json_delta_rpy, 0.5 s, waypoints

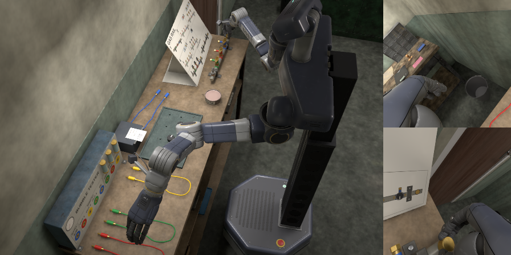R 379 -700 62, 1 -1 -100, 48 -88 1, 14, tips 11 32 123, 23 56 125, 7 65 126, -10 43 56, -22 42 51. L 453 609 341, 0 0 -100, -41 -91 1, 96, tips 15 12 123, 21 -106 124, 4 -106 125, -13 -107 122, -28 -104 102. Base. Camera 166 1071 1428, 16 -61 -78, -98 -21 -3

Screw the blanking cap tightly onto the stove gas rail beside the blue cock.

{"right": {"position": {"x": -1.4, "y": 10.0, "z": 29.8}, "rotation": {"roll": 0.3, "pitch": 0.4, "yaw": 13.7}, "grip": 0.19, "thumb": {"thumb_x": -0.2, "thumb_y": -2.5, "thumb_z": 0.5}, "index": {"index_x": 0.0, "index_y": 2.6, "index_z": 0.1}, "middle": {"middle_x": 0.0, "middle_y": 2.8, "middle_z": 0.3}, "ring": {"ring_x": -0.5, "ring_y": -0.5, "ring_z": 0.4}, "little": {"little_x": 0.5, "little_y": -0.3, "little_z": 0.3}}, "left": {"position": {"x": -1.8, "y": 0.1, "z": 0.5}, "rotation": {"roll": -0.1, "pitch": -0.1, "yaw": 0.0}}, "base": {"forward": -0.3, "left": 0.1, "turn_left": -0.1}}
